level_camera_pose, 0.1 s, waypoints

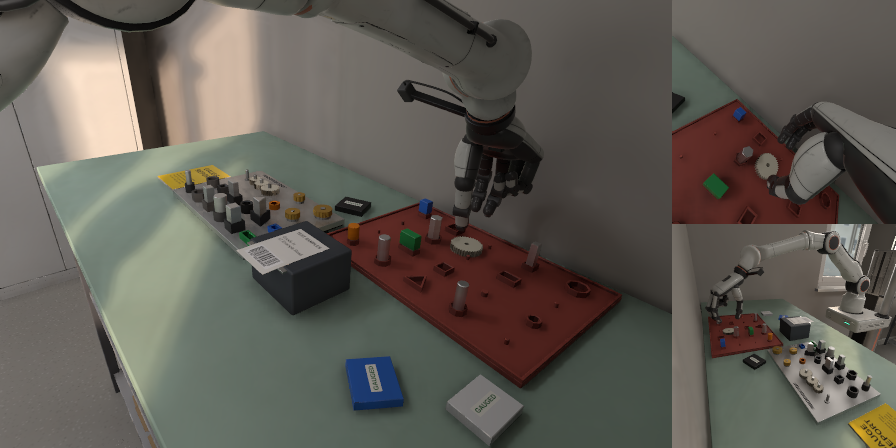R 252 307 651, -1 100 0, 65 0 76, 63, tips 21 24 176, 34 108 178, 9 109 178, -14 57 94, -31 55 85. Base. Camera 394, 2 46 89, 100 -3 0
R563577413499600500565500576063t500500500i500500500m500500500r500500500l500500500 B500500500

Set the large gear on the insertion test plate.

R563587413499600500565500576062
